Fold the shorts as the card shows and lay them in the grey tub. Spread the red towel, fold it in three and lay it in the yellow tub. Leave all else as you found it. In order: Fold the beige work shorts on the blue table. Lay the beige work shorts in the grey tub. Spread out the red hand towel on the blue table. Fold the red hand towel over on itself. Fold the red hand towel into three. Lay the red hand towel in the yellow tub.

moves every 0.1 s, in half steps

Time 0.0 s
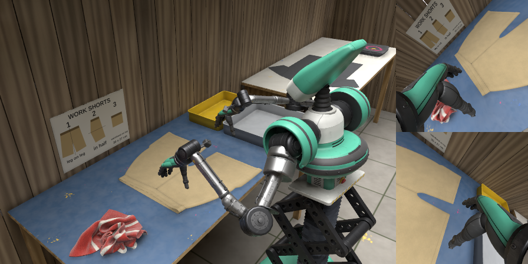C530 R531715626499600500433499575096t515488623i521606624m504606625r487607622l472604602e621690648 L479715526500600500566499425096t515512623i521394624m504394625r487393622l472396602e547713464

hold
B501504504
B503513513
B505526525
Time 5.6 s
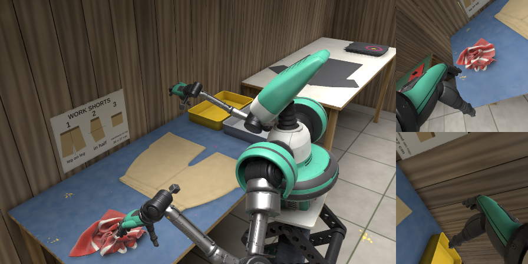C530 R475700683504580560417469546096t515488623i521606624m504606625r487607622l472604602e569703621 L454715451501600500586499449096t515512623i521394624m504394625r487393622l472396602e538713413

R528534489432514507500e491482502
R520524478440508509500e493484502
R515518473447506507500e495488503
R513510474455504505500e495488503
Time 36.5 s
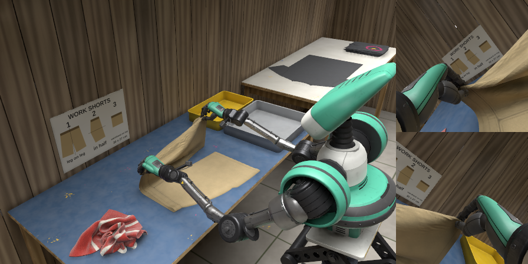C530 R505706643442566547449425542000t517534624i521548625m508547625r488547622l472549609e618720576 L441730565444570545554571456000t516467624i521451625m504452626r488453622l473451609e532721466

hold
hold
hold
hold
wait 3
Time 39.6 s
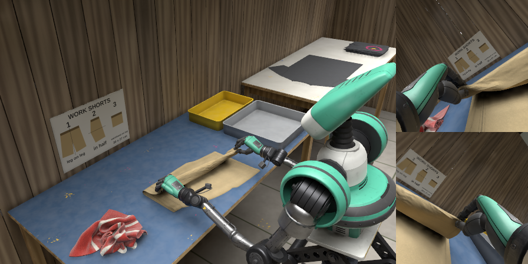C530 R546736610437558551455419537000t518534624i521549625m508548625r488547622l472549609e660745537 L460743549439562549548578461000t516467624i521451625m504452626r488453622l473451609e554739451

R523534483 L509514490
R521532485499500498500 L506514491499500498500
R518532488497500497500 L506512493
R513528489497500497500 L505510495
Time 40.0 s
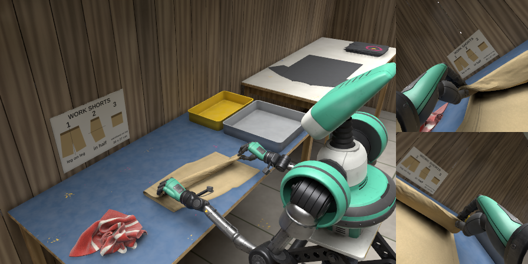C530 R551743607438561550453420538000t518534624i521549625m508548625r488547622l472549609e664744532 L462746547439563549549578461000t516467624i521451625m504452626r488453622l473451609e556740449

R512526493 L503510497
R510520494499500498500 L503508497498500499500
R505512497
hold
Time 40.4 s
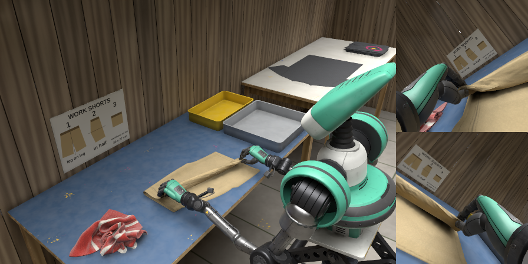C530 R552747606439562549452421539000t518534624i521549625m508548625r488547622l472549609e666744530 L462747546440564548549577460000t516467624i521451625m504452626r488453622l473451609e557741449

hold
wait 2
Rt502535483i498481490m497491494r500502500l499502500 L500500500t504464483i497520490m501510494r500498500l499498501
Rt500517493i499496497m497504499r499511501l498508501 Lt501482493i499503497m500496498r500492500l499492501
Rt498495500i501516501m497519501r499521500l499519501 Lt499504499i500484500m499479501r499476502l498482501
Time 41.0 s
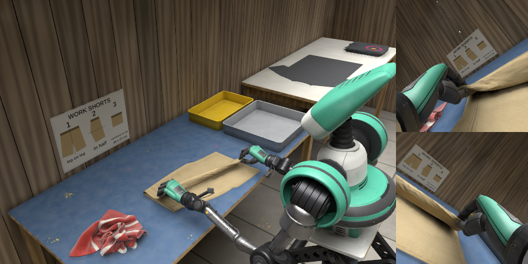C530 R552747606439562549452421539000t518536623i521552626m506550625r487553622l471554610e665744530 L462747547440564548549577460002t516465624i521449626m505448626r488448622l472446610e557741449

Rt497485501i500520500m499522500r500522500l500521500 Lt499513500i500478500m498479499r499474501l500480500
Rt497481502i500520500m498517500 Lt499517501i499479499m499482498r500482500l500486500
Rt498487501i500513499m499510499r501508499l501508499 Lm500491499r501494498l501491499
Rt500496500i500505500m499504500l501505499 Lt500504501i500496500m500497500l501494499
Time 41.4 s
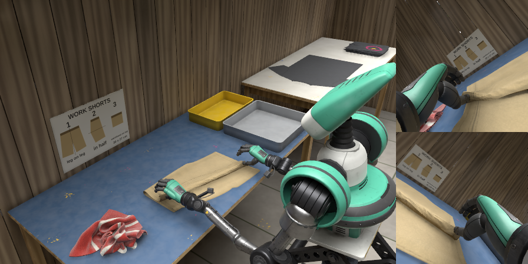C530 R552747606439562549452421539037t515520625i521573625m504571625r488573622l472573609e666744530 L462747546439563548549577460039t515480624i520426625m504427625r487427622l472428609e557741449

hold
Rt500501500i500499500l501502500
Rt500501500 Lt500499500i500501500
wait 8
R505500497 L503498497
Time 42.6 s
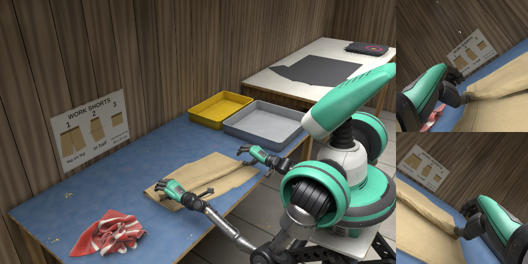C530 R552747606439562549452421539036t515521624i521572625m504572625r488574621l473575609e666744530 L462747546440563548549577460037t515479625i521427625m504427625r488427622l472425609e557741449

R510498492 L508498492
R516496488 L514498487
R521496483 L519496484
R524494481501498498500 L522494481501500498500
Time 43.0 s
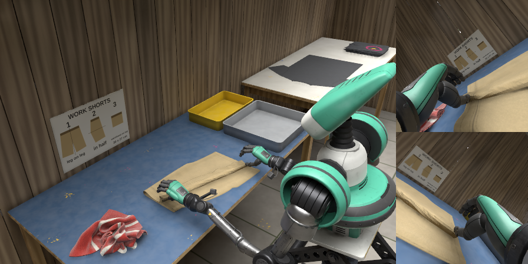C530 R556746603439562549452421539036t515521624i521572625m504572625r488574621l473575609e669743527 L466747544440564548550577460037t515479625i521427625m504427625r488427622l472425609e559742446

R526490480 L525492478e509502467
R528488479 L527490476e510502463
R529488477 L527488474
R529484477499500498500 L526484474
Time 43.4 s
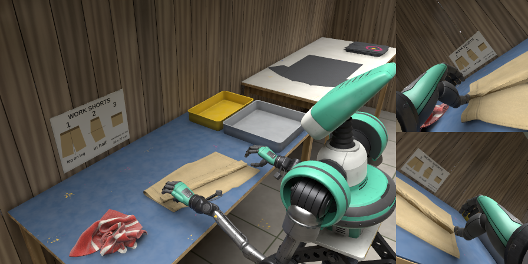C530 R562744598439562549451422538036t515521624i521572625m504572625r488574621l473575609e675741524 L472744538440564548550577460037t515479625i521427625m504427625r488427622l472425609e562742439

R527478476497500497500 L524480473499500498500
R524476479495500495500e536486505 L525476476495500495500
R522474481496500493500 L523474475495500495500
R519470482494500492500 L520474478496500493500
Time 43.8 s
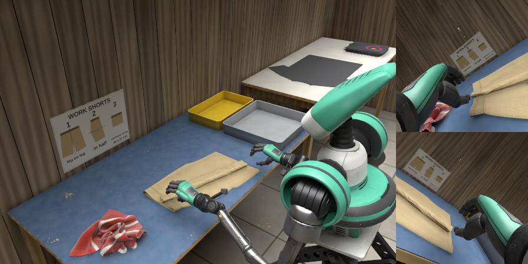C530 R567738594442567547448425541036t515521624i521572625m504572625r488574621l473575609e683738524 L477739533442567547553574458037t515479625i521427625m504427625r488427622l472425609e561741430

R519472484494500492500 L520474480494500492500
R516472488494500492500 L519474482493500494500
R515474490494500492500 L517476484495500495500
R511480490495500495500 L512480487495500495500
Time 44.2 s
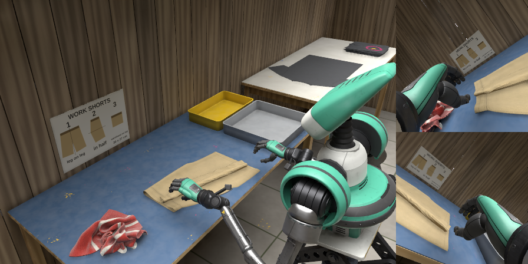C530 R571733591446572544444430544036t515521624i521572625m504572625r488574621l473575609e687736528 L481734529446572544556570456037t515479625i521427625m504427625r488427622l472425609e558738424

R508486494497500497500 L509482488497500495500
R503492497499500498500 L506486491499500498500
R502496499
hold
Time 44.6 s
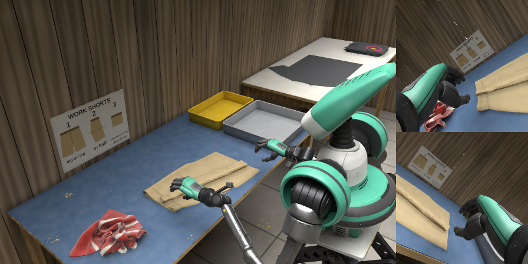C530 R572731591447573543443432545036t515521624i521572625m504572625r488574621l473575609e688736529 L482732528447573543557568455037t515479625i521427625m504427625r488427622l472425609e557737422

hold
hold
R490500499497502497500t500494500i500506500m500506500r500505500l500506500 L500500506497502497500t500505500i500495500m500494500r500494500l500495500
R482502499495502495500t500489500i500511500m500512500r500511500l500510500 L499502512493502494500t500511500i500489500m500489500r500489500l500491500
R473504499493504494500t500484500i500516500m500516500r500515500l500515499 L496502515494502492500t500516500i500484500m500484500r500485500l500485500
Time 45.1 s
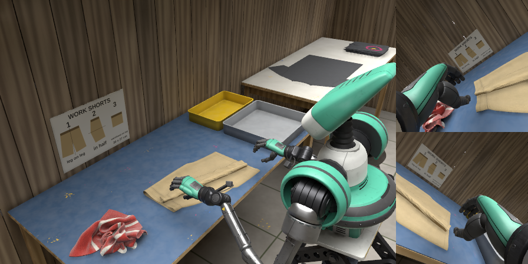C530 R570732590449575542442434547046t515516624i521578625m504578625r488578621l473581609e685737530 L482733529449575542558566453046t515483625i521423625m504422625r488422622l472420609e554736423

R469504500492504492500t500482500i500517500m500517500r500517500l500516497 L495502517492504492500t500518500i500483500m500483500r500483500l500484498
R467504502490506491500t500484500i500515500m500515500r500516500l500513496 L497504520490506491500t500516500i500485500m500484500r500485500l500486496
R463504500490506489500i500510500m500510500 L496504522490506489500i500490500r500489500
R459506498488506489500r500505500e441518534 L495504526490506489500
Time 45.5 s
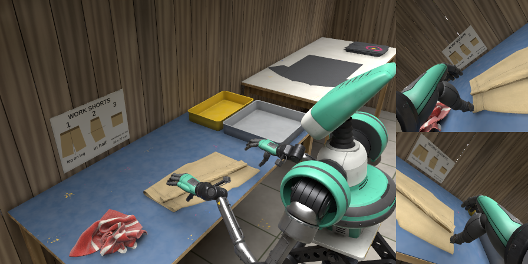C530 R563733590455581539440441554085t515496625i521597625m504597625r488598622l472598606e674742533 L481734533456581538561559446086t515504625i521403625m504403626r488403622l472402606e548734426

R455506497488506489500e442512547 L495504526488506489500e459482520
R454508500487506488500e434510538 L497504528487508488500
R452508500487506486500e428506537 L494504530487508486500
R449508497487506486500e427500543 L494506530487508486500
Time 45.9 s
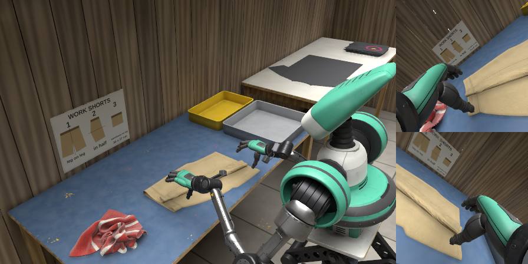C530 R553735590465588533437452562088t515495624i521599625m504598625r488599622l472599605e659744542 L481735539465588532563547438089t515505625i521401625m504401625r488401622l472401605e539730431

R449508499485508486500e428494547 L494506531487508486500
R448508501485508486500e428488547 L493508533485508486500
R448510501485508486500e428484545 L493510533484508483500
R450514503484508483500e429480543 L491512533484508483500
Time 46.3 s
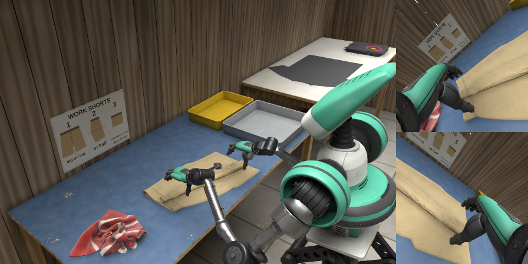C530 R542737589477594525437466570088t515495624i521599625m504598625r488599622l472599605e644742552 L480738546477594524563533430089t515505625i521401625m504401625r488401622l472401605e533726441

R455516507482508483500e433476542 L491512533484508483500
R464518511481508485500e446472540 L488516528483506485500
R475520516481506485500e459472539 L488520524481506485500
R483522518481506487500e469472537 L486520521481506485500
